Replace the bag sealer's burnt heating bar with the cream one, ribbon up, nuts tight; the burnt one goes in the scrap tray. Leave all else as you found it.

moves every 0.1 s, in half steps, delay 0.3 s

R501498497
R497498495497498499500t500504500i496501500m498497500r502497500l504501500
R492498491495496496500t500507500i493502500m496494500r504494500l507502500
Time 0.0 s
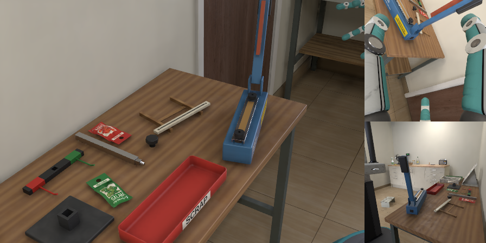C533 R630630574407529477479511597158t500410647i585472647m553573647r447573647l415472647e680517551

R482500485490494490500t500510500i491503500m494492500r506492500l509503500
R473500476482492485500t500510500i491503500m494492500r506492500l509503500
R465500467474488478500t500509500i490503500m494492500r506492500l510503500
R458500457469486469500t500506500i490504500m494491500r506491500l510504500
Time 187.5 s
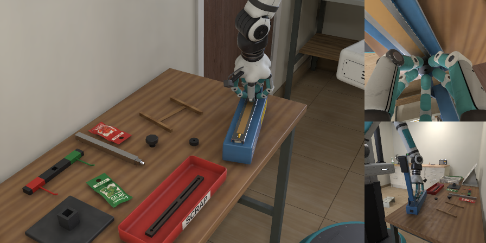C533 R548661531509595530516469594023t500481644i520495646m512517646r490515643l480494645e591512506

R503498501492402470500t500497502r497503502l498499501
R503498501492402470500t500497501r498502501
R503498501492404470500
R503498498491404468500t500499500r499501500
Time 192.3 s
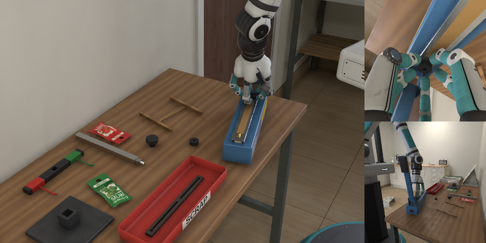C533 R547661531508595530419489557033t500475646i524492646m514520646r486520646l476493646e591512506

R502500499491402471500
R503498498492402470500
R504498500492404470500
R502498499492404470500
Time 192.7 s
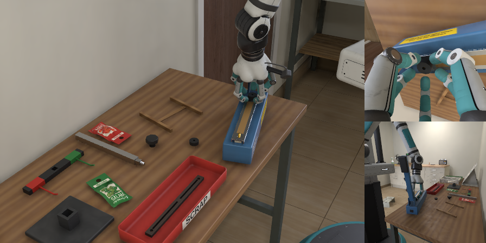C533 R547661531509595530402513487035t500474646i524492646m515521647r485520646l475492647e591512506

R501500502491402471500t500502500i498501500m498497500r501498500l503501500
R504504503490400469500t500504500i496501500m497496500r503496500l505502500
R505508504493408472500t500505500m497495500
R504506503496444484500t500505500i496501500m497496500r503496500l505502500
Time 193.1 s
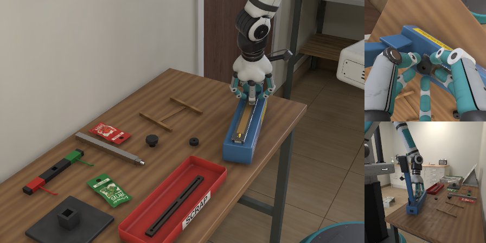C533 R547661531509595530441529425035t500474646i525492646m515521647r485520646l475492647e591512506

R504502503499482494500i496501500
Rt500502498i496501498m499498498r502499499l504501497
Rt500505497i493502496m496493496r505495496l508502495
R503502501502510503500t500508496i490503494m494490494r507492494l511503494
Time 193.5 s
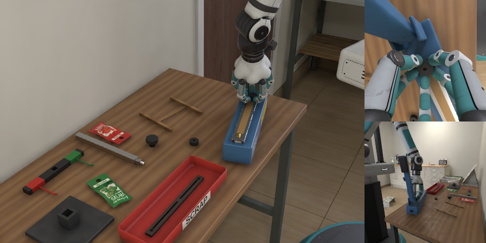C533 R548662531508595529492530405023t500479647i521493646m511516646r488515646l481494647e590512507

R503500501503546514500i491503495r506493495l509503495
R504500500508580526500t500507497
R504500500509596529500i492504496m495492495
R503500501509600532500r504492495l510501495
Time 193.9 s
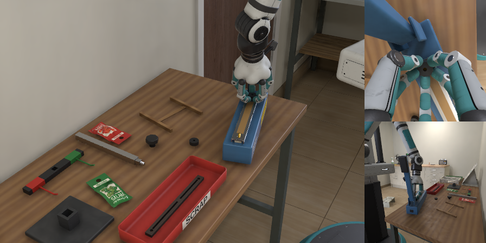C533 R548662531509595530485531406021t500480646i519493645m510515645r490514645l483495645e590513507

R503500501509600532500i494505497
R504500500509600532500
R504500500509600532500
R503500501509600532500i496505498r504490495
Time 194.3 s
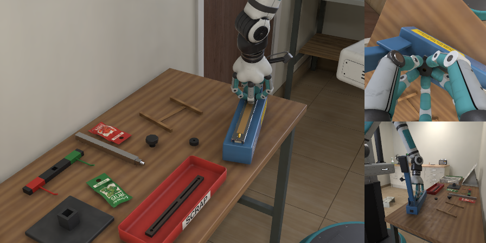C533 R548662531509595529423525442021t500480646i517493645m511514645r490515645l482495646e590513507

R503502501509600532500
R503502501510600531500
R503502501510600531500
R503502501509598532500i498505499m494492495r504488494
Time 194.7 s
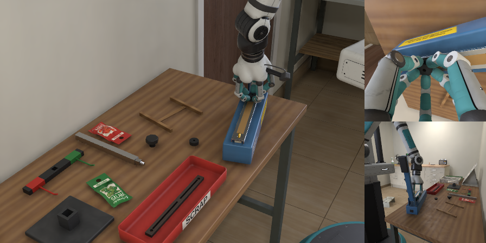C533 R548662531509595529401506512021t500481645i516494644m510514645r490516645l483495645e590512507

R503502501509598532500
R503502501509600532500m492491494r503489494l509500496
R503504501510600534500t500503498i499505499m493492494r501492496l507499497
R503504501510600534500t500504498i498506498m492491493r502493496l508498496
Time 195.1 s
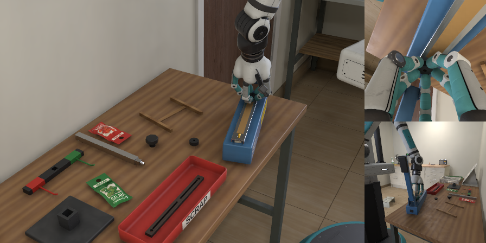C533 R548662531509595530428486568020t500482645i516494644m511515646r490515645l483496645e590512507

R503504501509600532500i496507498m491491493l509497496
R503504501509600532500
R501504502507572524500i495508496m493493495l509494497
R501506502501532511500i493507495m494495496r499492497
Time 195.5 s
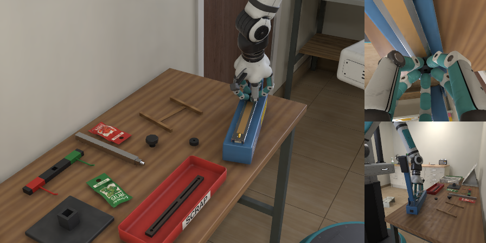C533 R548662531509595530506470595018t500482644i518493645m511514645r492513644l483498644e590512507

Ri493504496m493497497r498493498l509492498
hold
R500506500501502502500i494502497m494497497r500495499l507496498
R500504500t500502499i497501499m497499499r499497500l504497499
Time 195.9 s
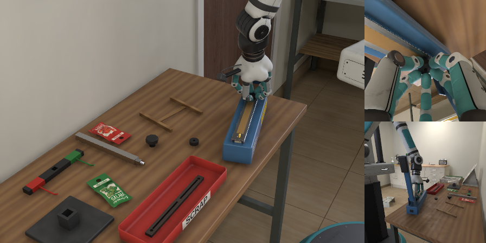C533 R548662531509595529547470583016t500482645i519497645m511511644r493513643l483499644e590512507

Rt500499500i500500499m500500499r500500499l500500499
R500502500i501500500m501500500r499500500l499499500
R499500498500500500500t500499500m501501500r499501500
R501496497498472492500t500499500i501500500m501501500l499498500
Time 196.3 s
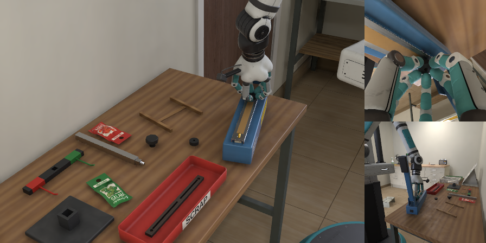C533 R548662531509595530547470583017t500482645i520497645m511512644r493513643l483500644e590512506

R501496497494434481500t500498500i502499500m502502500r498502500l498498500
R501496497492410473500t500497500i502499500m502503500r498502500l497497500
R502496499490402469500m501502500r498502500l498499500
R502496499490400469500i501499500m501502500l498499500
